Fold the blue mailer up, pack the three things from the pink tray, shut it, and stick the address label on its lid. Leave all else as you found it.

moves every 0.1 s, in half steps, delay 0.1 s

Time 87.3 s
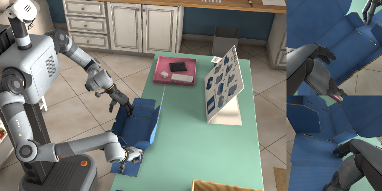C540 R481801480500600505569496573096t517488622i529605624m506605625r487541567e379749456 L466784550486599502403485521086t516504624i528402624m506402625r487459566e421763635

Rt497507502 L547552489507500530500
L557532488506500529500
L547526489504500524500
L532532494502500515500
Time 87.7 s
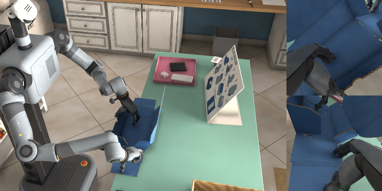C540 R481801480500600505569496572096t517489622i529605624m506606625r487541567e379749456 L474792548464593507409464518088t516506623i528402624m506402625r487459566e425762626

Rm500500501 L518538497t501496501
L510546499502500501500t502491502
L503536499t501493502
Rm500499500 L499534502m500496500
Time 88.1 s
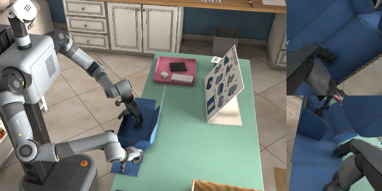C540 R481801480500600504569497572096t517489623i529605624m506607625r487541567e379749457 L477796547461592507410461518085t517506623i528405625m506405624r487459566e427761623

Rm500498500 L499534502t501496501i500495500m500495500
Li501494500m500494500
R502522501502500504500t498505501m500497501 Lm500493500
R489496495508508498500 Li501492499m500493501
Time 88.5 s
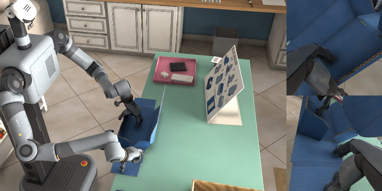C540 R481801480500600504569497572096t516489623i529605624m506607624r487541567e379749457 L477796547464593506409463519081t517503624i528407626m506405624r487459566e427761624

R470462488513520489500m500496501 Lt500498501i501491498m500493500
R451444480518536478500t501503501m500499500 Lt500498501i501489497m500492500
R437450473522548471500t502497500m500501500 Lt500497501i501488497m500491500
R428466472524552468500t502495499 Li501487497m500490500
